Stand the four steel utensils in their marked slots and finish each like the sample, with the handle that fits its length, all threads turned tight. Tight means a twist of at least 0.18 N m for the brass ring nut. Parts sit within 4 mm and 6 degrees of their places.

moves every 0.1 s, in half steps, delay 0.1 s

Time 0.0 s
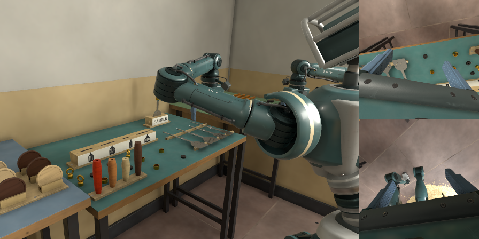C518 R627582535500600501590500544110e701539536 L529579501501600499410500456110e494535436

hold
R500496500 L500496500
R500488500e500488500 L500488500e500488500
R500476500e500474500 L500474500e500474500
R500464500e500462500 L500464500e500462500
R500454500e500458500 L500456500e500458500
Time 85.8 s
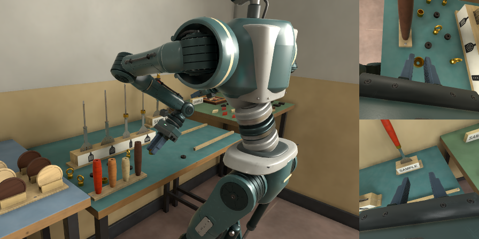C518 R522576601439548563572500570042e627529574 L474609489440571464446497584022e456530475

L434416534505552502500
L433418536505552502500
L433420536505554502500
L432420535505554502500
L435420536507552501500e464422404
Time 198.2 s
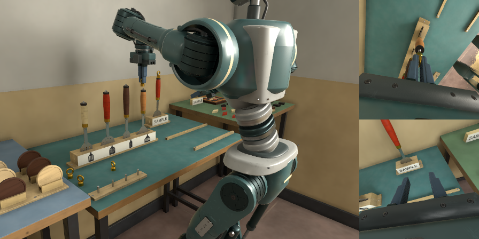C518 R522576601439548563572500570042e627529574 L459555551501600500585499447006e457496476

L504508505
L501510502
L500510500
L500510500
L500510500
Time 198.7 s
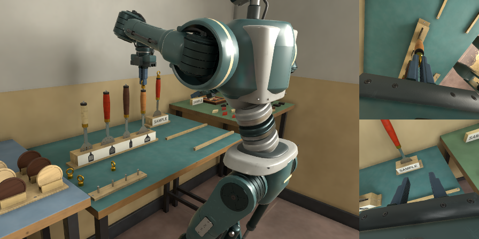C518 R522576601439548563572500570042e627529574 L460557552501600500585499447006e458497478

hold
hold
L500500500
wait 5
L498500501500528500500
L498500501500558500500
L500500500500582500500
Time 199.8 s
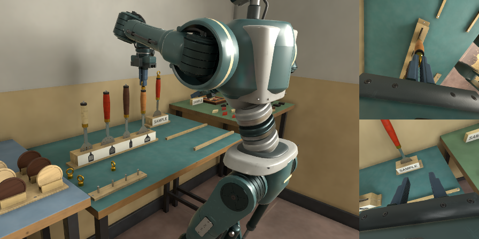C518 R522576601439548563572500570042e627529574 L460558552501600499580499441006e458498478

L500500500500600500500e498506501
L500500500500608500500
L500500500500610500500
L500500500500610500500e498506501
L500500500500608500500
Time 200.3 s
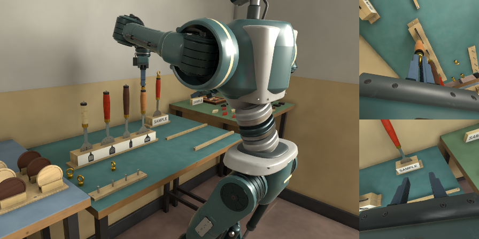C518 R522576601439548563572500570042e627529574 L460558552501600500503500400006e457501478

L500500500500608500500
L500500500500610500500e499502498
L500500500500610500500
L500500500500610500500
L500500500500610500500
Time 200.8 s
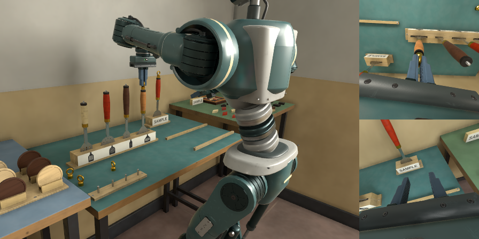C518 R522576601439548563572500570042e627529574 L460558552501600500416501446006e457502477

L500500500500604500500e501500502
L500500500500578500500
L500500500500552500500
L500500500500540500500
L500500500500536500500
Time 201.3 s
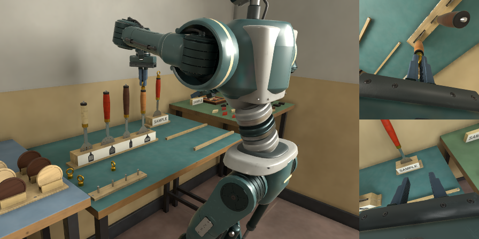C518 R522576601439548563572500570042e627529574 L460558552501600500403501523006e457503478

L500500500500536500500
L500500500500542500500
L500500500500566500500
L500500500500594500500e501502502
L500500500500606500500
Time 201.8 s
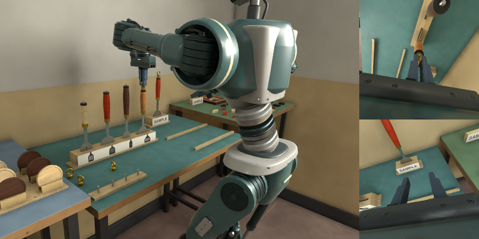C518 R522576601439548563572500570042e627529574 L460558552501600500422501563006e456504478

L500500500501608502500
L500500500501610502500e499498498
L500500500500610500500
L500500500500610500500
L500500500501610502500
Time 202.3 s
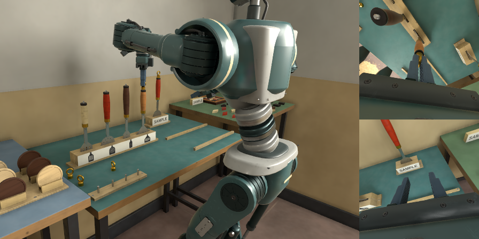C518 R522576601439548563572500570042e627529574 L460559552501600500512500599006e456505478

L500500500501610502500e499498498
L500500500500610500500
L501500502500610500500
L500500500500602500500
L500500500500564500500
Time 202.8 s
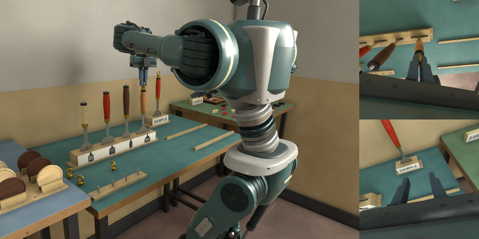C518 R522576601439548563572500570042e627529574 L460559552501600499591499540006e456506478

hold
hold
L500500500500500500500
hold
L500500500500500500533
L500500500500496500500
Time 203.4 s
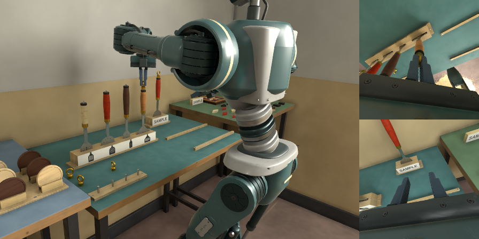C518 R522576601439548563572500570042e627529574 L460559552501600499599499513006e456507478

L500500500500486500500e500494500
L500500500500448500500
L500500500500406500500
L500502500500386500500e500494496
L500500500500382500500
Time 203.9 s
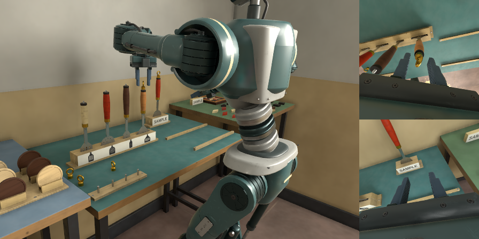C518 R522576601439548563572500570042e627529574 L460559552501600499587500549039e456506478

L500498500500382500500
L500498500500382500500e500494500
L500500500500382500500
L500500500500382500500
L500502500500382500500e501496502
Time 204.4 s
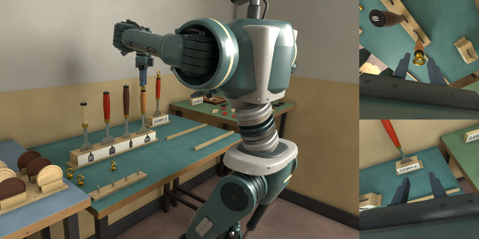C518 R522576601439548563572500570042e627529574 L460558552501600500495500600039e456505478

L500500500500382500500
L500500500500382500500
L500500500500382500500e502490499
L500500500500382500500
L502498499500384500500
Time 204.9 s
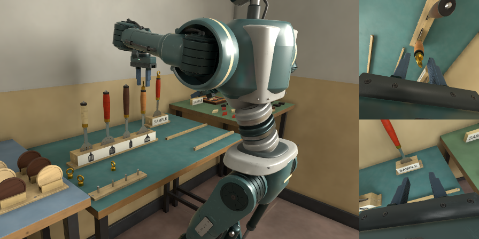C518 R522577601439549563572500570042e627529574 L460559552501600500408501540039e457504478

L500500500500384500500
L500500500500382500500e503492501
L500500500500382500500
L500500500500382500500
L500500500500382500500e502492499
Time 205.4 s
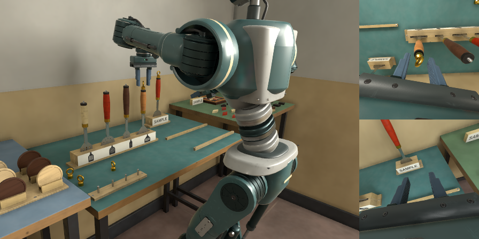C518 R522576601439548563572500570042e627529574 L460558552500600499423500436039e457502478

L500500500500382500500
L500500500502382499500e501490502
L500502500502382499500
L500498500500382500500
L500500500500382500500e504486500
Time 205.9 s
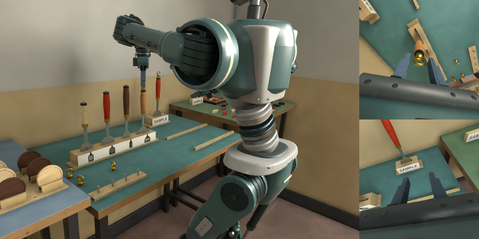C518 R522577601439548563572500570042e627529574 L460559552501600500523500403039e457500478

L500500500500382500500
L500500500500390500500
L500500500500432500500
L500500500500476500500
hold
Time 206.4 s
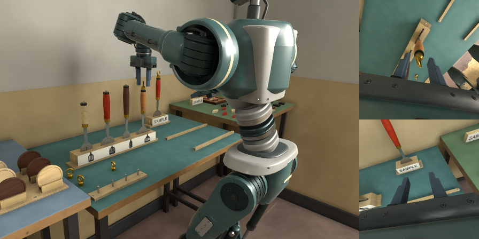C518 R522576601439548563572500570042e627529574 L460559552501600499593499463039e458498478

hold
L498500501500504500461
L498500501500514500500
L500500500500554500500
L502500499500596500500e498500496
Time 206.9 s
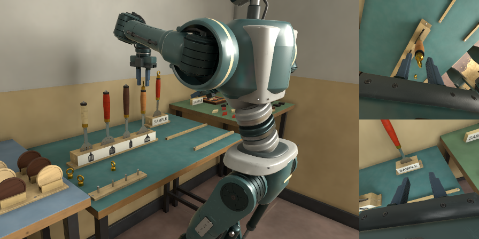C518 R522576601439548563572500570042e627529574 L460559552501600499592499460027e458498478

L502500499500614500500
L500500500500616500500
L500500500500618500500
L500500500500618500500e497508499
L500500500500618500500
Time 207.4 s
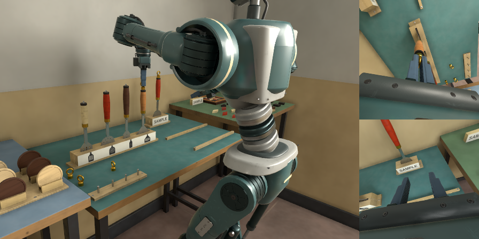C518 R522576601439548563572500570042e627529574 L460559552501600500515500401006e457501478

L500500500500618500500e499502498
L499500498500618500500
L500500500500618500500
L500500500500618500500
L500500500500618500500e500500500
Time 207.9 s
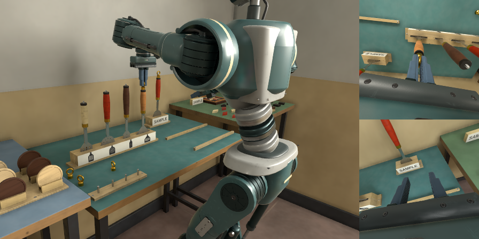C518 R522576601439548563572500570042e627529574 L460559552501600500419501442006e457503477

L500500500500618500500
L500500500500612500500
L500500500500586500500
L500500500500556500500
L500500500500542500500
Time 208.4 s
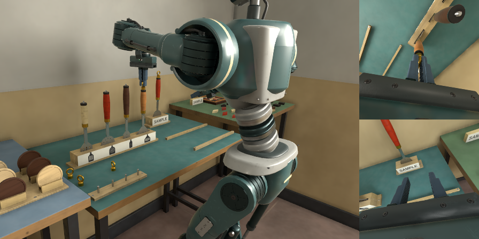C518 R522576601439548563572500570042e627529574 L460559552501600500407501538006e456504477

L500500500500540500500
L500500500500538500500e501498502
L500500500500544500500
L500500500500572500500
L500500500500600500500e501498502
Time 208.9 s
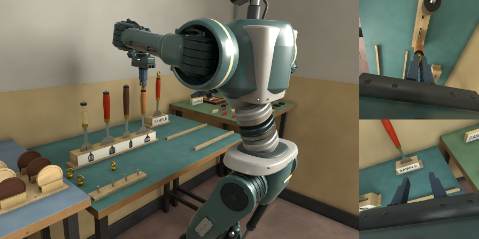C518 R522576601439548563572500570042e627529574 L460559552501600500429501571006e456504477

L500500500500614500500
L501500502500618500500
L501500502500618500500
L500500500500612500500e500500500
L500500500500586500500
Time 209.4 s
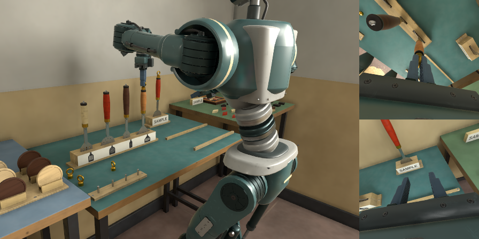C518 R522576601439548563572500570042e627529574 L460559552501600499524500597006e456506478

L500500500500556500500
L500500500500542500500
L500500500500540500500
L500500500500538500500
L500500500500544500500
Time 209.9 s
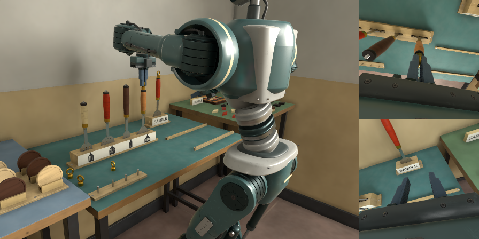C518 R522576601439548563572500570042e627529574 L460559552501600500574500568006e456506478

L500500500500572500500e500500500
L500500500500592500500
L500500500500566500500
hold
hold
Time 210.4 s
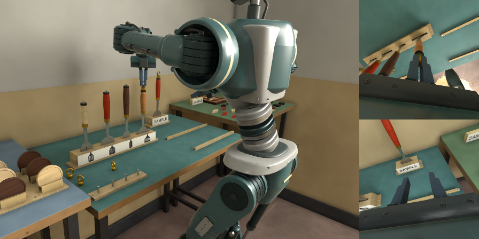C518 R522576601439548563572500570042e627529574 L460559552501600500599499515006e456507478

hold
L500500500500496500533
L500500500500486500500
L500500500500446500500e500494496
L500500500500406500500
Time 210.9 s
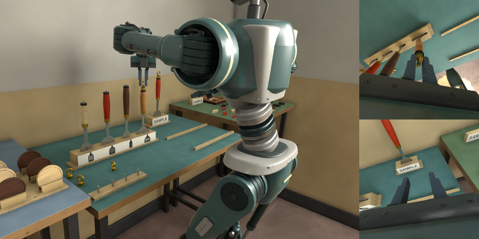C518 R522576601439548563572500570042e627529574 L460559552501600500598499518019e456507478

L500498500500386500500
L502500499500382500500e500494500
L500502500500382500500
L500500500500382500500
L500500500500382500500e501494497
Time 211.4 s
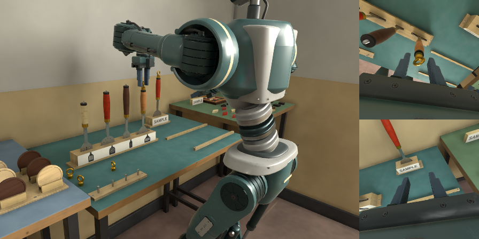C518 R522576601439548563572500570042e627529574 L460559552501600500538500593039e456505478

L500500500500382500500
L500500500500382500500
L500500500500382500500e501496502
L500500500500382500500
L500498500500384500500e502488499
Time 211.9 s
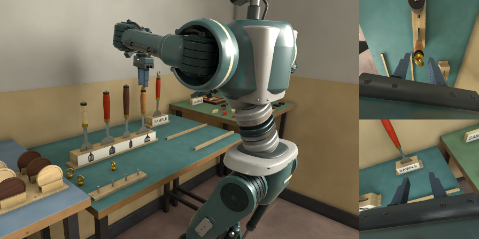C518 R522576601439548563572500570042e627529574 L460559552501600499434501575039e457505478

L502500499500384500500
L500500500500382500500
L500500500500382500500
L500500500500382500500e502492499
L500500500500382500500
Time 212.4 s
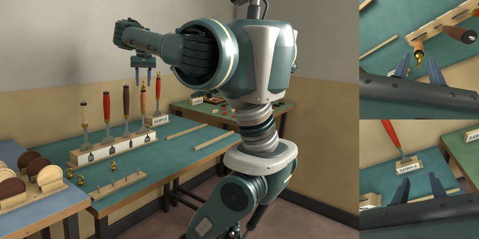C518 R522576601439548563572500570042e627529574 L460559552501600499403500475039e457503478

L500500500500382500500
L500500500500382500500e501492497
L500500500500382500500
L500500500502382499500
L500502500502382499500e500490500
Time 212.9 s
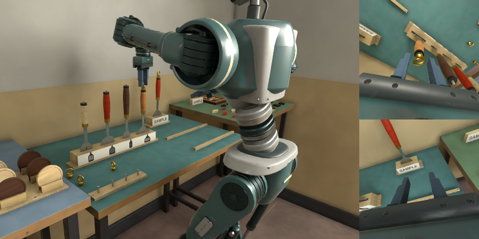C518 R522576601439548563572500570042e627529574 L460559552501600499479499402039e457501478

L500500500500382500500
L500498500500382500500
L500500500500382500500e503492501
L500500500500392500500
L500500500500432500500
